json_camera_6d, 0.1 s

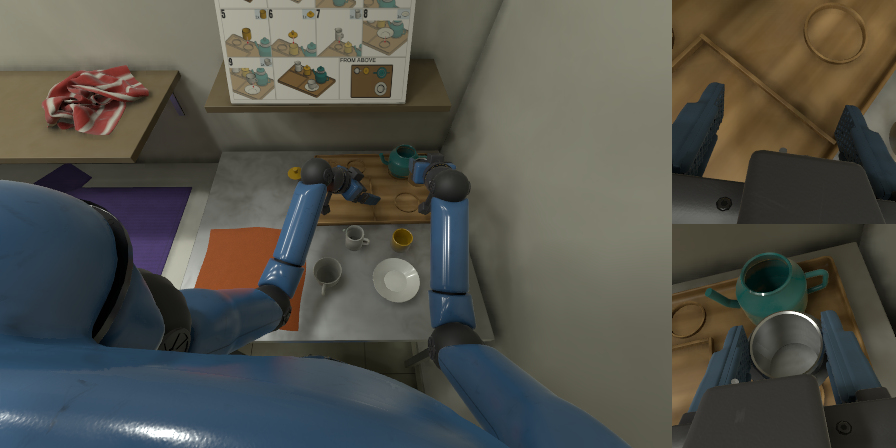R 248 -170 784, 4 -42 91, 100 4 -2, 55. L 89 -103 828, 60 7 80, 53 71 -46, 86. Base. Head 19 57. Camera 738, 0 -54 -84
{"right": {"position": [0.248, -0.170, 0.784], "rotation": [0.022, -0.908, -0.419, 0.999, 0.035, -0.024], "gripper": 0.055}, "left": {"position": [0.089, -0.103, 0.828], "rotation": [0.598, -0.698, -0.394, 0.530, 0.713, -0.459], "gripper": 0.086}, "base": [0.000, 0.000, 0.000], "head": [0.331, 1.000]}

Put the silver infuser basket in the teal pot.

{"right": {"position": [0.240, -0.216, 0.802], "rotation": [-0.002, -0.908, -0.418, 1.000, -0.001, -0.001], "gripper": 0.040}, "left": {"position": [0.089, -0.103, 0.828], "rotation": [0.596, -0.699, -0.395, 0.532, 0.712, -0.458], "gripper": 0.086}, "base": [0.000, 0.000, 0.000], "head": [0.329, 1.000]}
